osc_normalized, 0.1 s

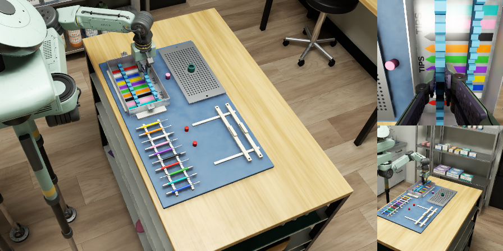R 583 150 81, 0 0 -100, -100 0 0, 13. Base. Camera 186 -983 1289, 30 54 -79, 91 -41 6

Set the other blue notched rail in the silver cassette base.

[-0.001, -0.005, -0.027, 0.000, 0.000, 0.000, 0.99, 0.000, 0.000, 0.000]
